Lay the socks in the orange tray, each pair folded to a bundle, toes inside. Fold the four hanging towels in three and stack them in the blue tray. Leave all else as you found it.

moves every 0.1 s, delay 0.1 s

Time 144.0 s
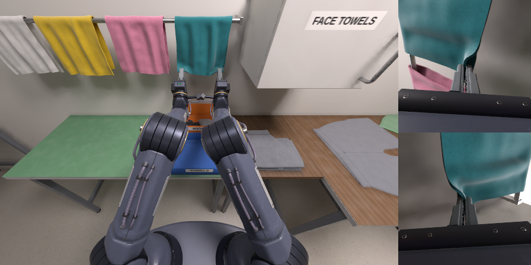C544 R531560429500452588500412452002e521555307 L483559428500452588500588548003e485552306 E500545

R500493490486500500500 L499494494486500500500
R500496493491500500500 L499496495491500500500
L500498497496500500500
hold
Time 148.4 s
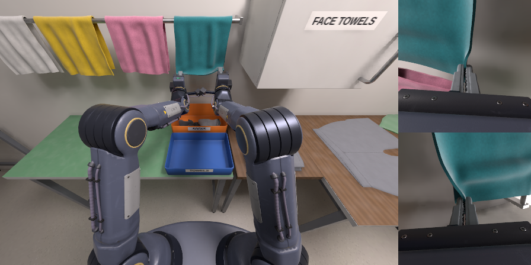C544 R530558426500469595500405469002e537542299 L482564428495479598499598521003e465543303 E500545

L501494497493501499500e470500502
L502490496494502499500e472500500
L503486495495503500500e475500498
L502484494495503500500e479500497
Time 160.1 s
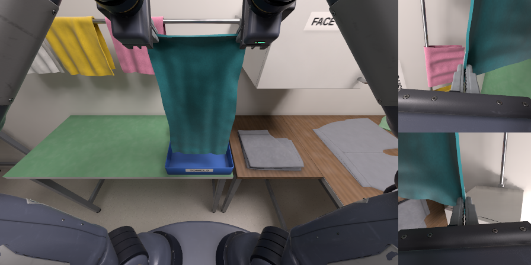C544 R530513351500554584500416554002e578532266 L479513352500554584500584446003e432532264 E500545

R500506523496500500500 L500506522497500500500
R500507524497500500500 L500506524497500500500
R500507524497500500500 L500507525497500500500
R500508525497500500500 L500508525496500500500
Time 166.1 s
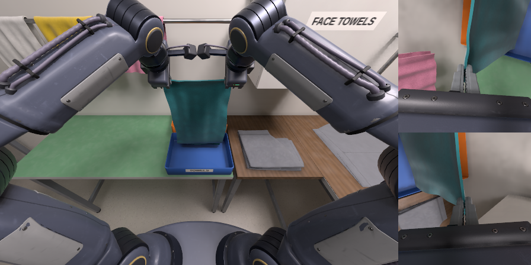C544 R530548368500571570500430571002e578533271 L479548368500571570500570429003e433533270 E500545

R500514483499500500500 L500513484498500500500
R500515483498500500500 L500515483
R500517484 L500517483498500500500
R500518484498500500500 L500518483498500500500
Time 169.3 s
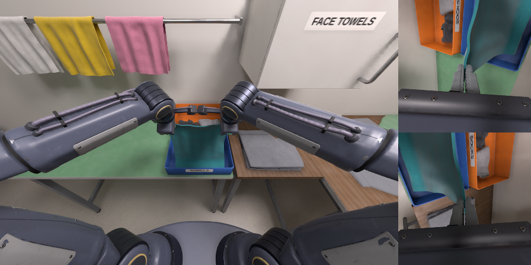C544 R530588357501583556500444583002e581533266 L479588357500583556500556417003e429533264 E500545

R500513518 L500514518499500500500
R500513520499500500500 L500513520
R500514522499500500500 L500514522499500500500
R500514522 L500513522499500500500
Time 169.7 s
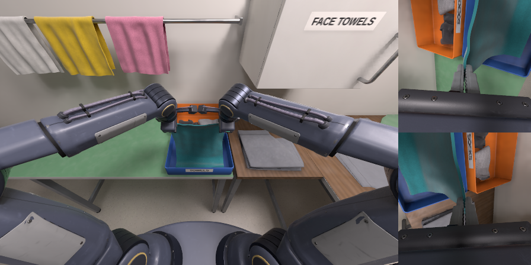C544 R530594365500584554500446584002e578533273 L479594365500584554500554416003e432534272 E500545

R500513522499500500500 L500513522499500500500
R501513521 L500513521499500500500
R500513521499500500500 L500513521499500500500
R500512518498500500500 L500513519499500500500
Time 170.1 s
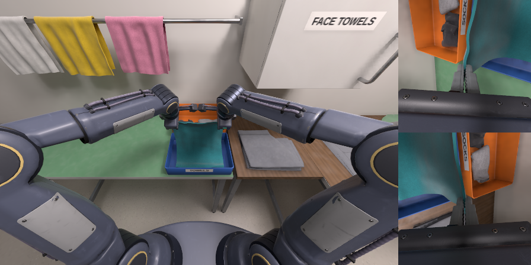C544 R530600375500585553500447585002e575535282 L479600375500585553500553415003e435535281 E500545

R500513516 L500513516498500500500
R500513513499500500500 L500512513
R500513509499500500500 L500512509499500500500
R501512505 L500512505499500500500
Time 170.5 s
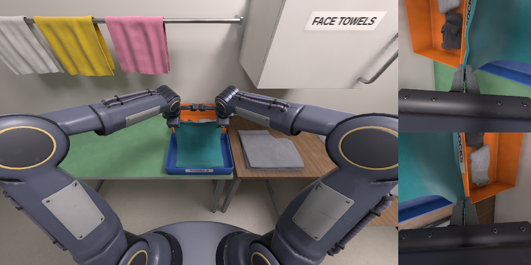C544 R529606382500586551500449586002e572537289 L479606382500586551500551414003e437537288 E500545

R501512501499500500500 L500512501
R500512498499500500500 L500512498499500500500
R500511496498500500500 L500512496499500500500
R500511495 L500511494
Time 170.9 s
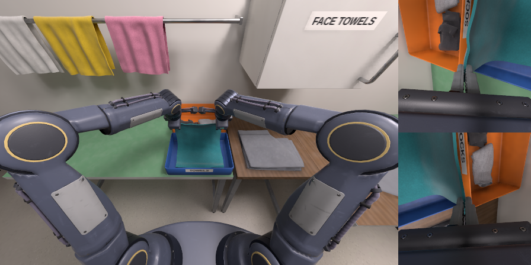C544 R530611383500587550500450587002e572538292 L479611383500587550500550413003e438538291 E500545

R500507496 L500507495499500500500
hold
hold
hold
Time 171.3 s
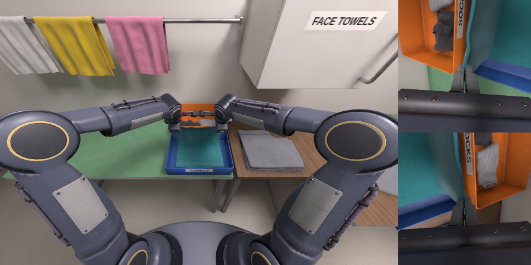C544 R530615382500587549500451587002e572538292 L479615382500587548500548413003e438538292 E500545

hold
hold
hold
hold
R501504495499500500500 L501504495499500500500
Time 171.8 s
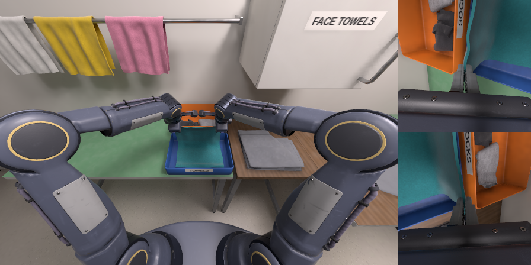C544 R530615382500587549500451587002e572538292 L479615382500588548500548412003e438538292 E500545

R502509491498500500500 L503509491498500500500
R502511488497500500500 L503511488497500500500
R501511486496500500500 L501511487497500500500
R500511484496500500500 L500511485496500500500
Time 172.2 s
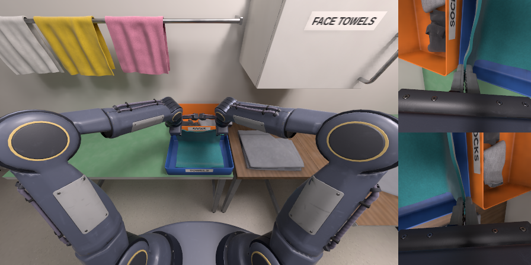C544 R530618379500589546500454589002e572538292 L480618379500589546500546411003e438538292 E500545

R500510483497500500500 L499510483496500500500
R500510482497500500500 L500510482496500500500
R500510482496500500500 L500510482497500500500
R500510483496500500500 L500511482496500500500
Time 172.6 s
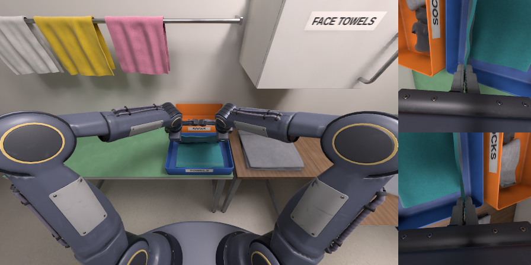C544 R530623372500591542500458591002e573537290 L480623372500591541500541409003e437538290 E500545

R500511482496500500500 L500510482496500500500
R500510483496500500500 L500510483497500500500
R500510484496500500500 L500510484497500500500
R500510485496500500500 L500510485496500500500
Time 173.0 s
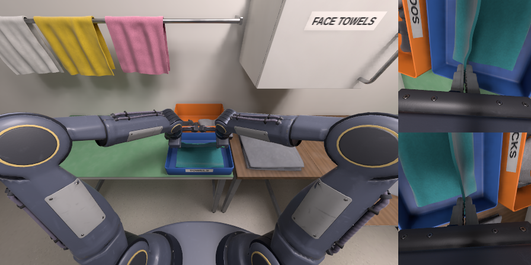C544 R530628365500593537500463593002e573537289 L480628365500593537500537407003e437537289 E500545

R500511485496500500500 L500511485496500500500
R500511484496500500500 L500512485496500500500
R500512485496500500500 L500512485496500500500
R500511485496500500500 L500511485496500500500
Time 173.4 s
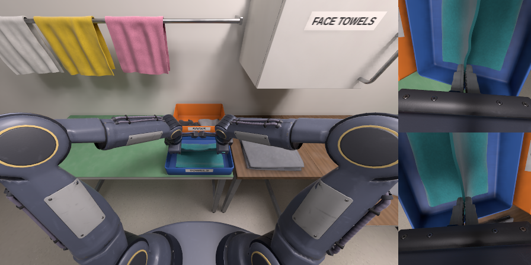C544 R530632359500595532500468595002e573537289 L480632360500595532500532405003e437537288 E500545

R500512486496500500500 L500511486496500500500
R500511486496500500500 L500511486496500500500
R500511488496500500500 L500511487496500500500
R500510489496500500500 L500510489496500500500
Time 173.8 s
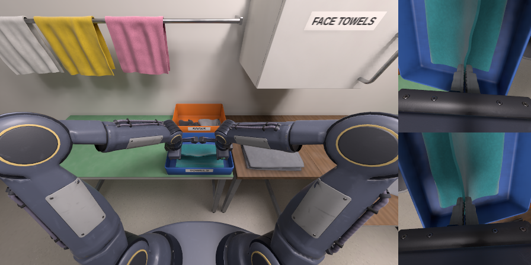C544 R530637354500596526500474596002e573537289 L480637354500596527500527404003e437537289 E500545

R500510489496500500500 L500510490496500500500
R500509491497500500500 L500509491496500500500
R500508492497500500500 L500508491
R500508492497500500500 L500508492498500500500
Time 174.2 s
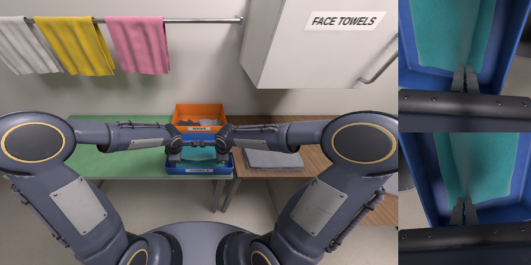C544 R530642350500598522500478598002e573538291 L480642350500598521501521402003e437538291 E500545

R500508493497500500500 L500507493498501500500
R500507494 L500507494497500500500
R500506495498500500500 L500506495497500500500
hold
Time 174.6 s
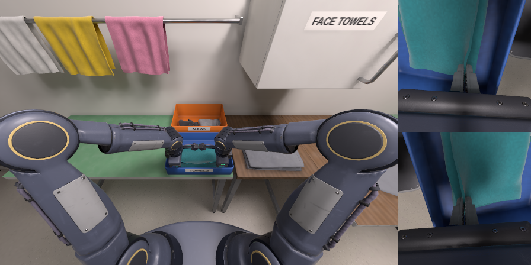C544 R530645348500598519500481598002e573538292 L480645348500598518500518402003e437539292 E500545

R500501498 L500501498
L500500499
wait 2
R500500499 L501500498
R501501497500500500514 L502501497500500500514
